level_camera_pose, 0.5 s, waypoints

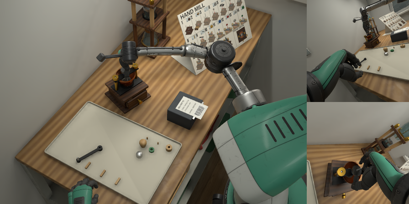R -124 985 966, 0 100 1, -18 -1 98, 27, tips 16 18 106, 16 76 108, 6 44 74, -10 41 66, -22 39 59. L -201 1036 453, 13 83 54, 20 51 -84, 16, tips 15 -32 124, 21 -62 125, 4 -62 125, -13 -63 122, -28 -65 109. Base. Camera 2004, -1 78 63, 100 1 0
R469746492500600501482499598027t500500500i500500500m500500500r500500500l500500500 L450759363513583554520551416016t500500500i500500500m500500500r500500500l500500500 B500500500

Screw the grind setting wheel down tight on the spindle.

R469746492500600502404500528026i500500499l501500501 Lm500499500r500499500l500501500
